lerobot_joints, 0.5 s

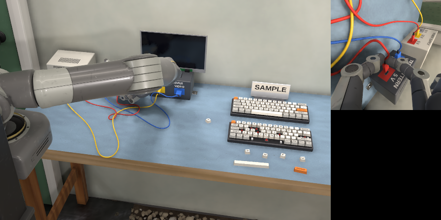R joints 71 84 58 85 -30 60 -124, 633 -124 867, 25 77 -59, 10 59 80, 0, tips 0 -13 178, 30 126 155, 0 9 172, -30 125 157. Torso joints 814. Camera -733 -652 1822, 79 20 -58, 24 -97 0
{"j1.pos": 70.7, "j2.pos": 83.5, "j3.pos": 58.5, "j4.pos": 84.8, "j5.pos": -29.6, "j6.pos": 60.5, "j7.pos": -124.3, "grip.pos": 0, "thumb_x.pos": 0.0, "thumb_y.pos": -13.4, "thumb_z.pos": 177.7, "index_x.pos": 30.3, "index_y.pos": 125.9, "index_z.pos": 155.3, "middle_x.pos": 0.0, "middle_y.pos": 8.9, "middle_z.pos": 171.6, "ring_x.pos": -30.3, "ring_y.pos": 125.1, "ring_z.pos": 156.6, "t1.pos": 814.3}

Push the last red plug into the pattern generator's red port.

{"j1.pos": 69.8, "j2.pos": 83.8, "j3.pos": 58.6, "j4.pos": 83.7, "j5.pos": -29.6, "j6.pos": 60.7, "j7.pos": -124.2, "grip.pos": 0, "thumb_x.pos": 0.0, "thumb_y.pos": 8.5, "thumb_z.pos": 166.9, "index_x.pos": 30.3, "index_y.pos": 126.0, "index_z.pos": 155.2, "middle_x.pos": 0.0, "middle_y.pos": -10.2, "middle_z.pos": 162.3, "ring_x.pos": -30.3, "ring_y.pos": 127.3, "ring_z.pos": 154.4, "t1.pos": 814.3}
